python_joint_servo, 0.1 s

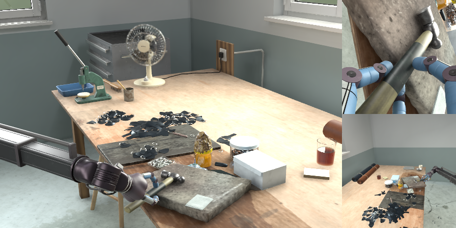R joints 59 232 223 54 -89 -29, 676 -672 798, 70 40 -59, 69 -61 40, 28, tips 0 -18 147, 26 15 147, -15 9 147. Torso joints 464. Camera 206 -1915 1520, 38 87 -32, 91 -41 -3
arm.servo_j([1.038, 0.232, 0.223, 0.935, -1.560, -0.514])
arm.gripper.move(0.028)
arm.move_thumb(0.000, -0.018, 0.147)
arm.move_index(0.026, 0.015, 0.147)
arm.move_middle(-0.015, 0.009, 0.147)
torso.move(0.464)

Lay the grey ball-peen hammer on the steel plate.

arm.gripper.move(0.011)
arm.move_thumb(0.000, -0.016, 0.145)
arm.move_index(0.013, 0.007, 0.143)
arm.move_middle(-0.011, 0.006, 0.143)
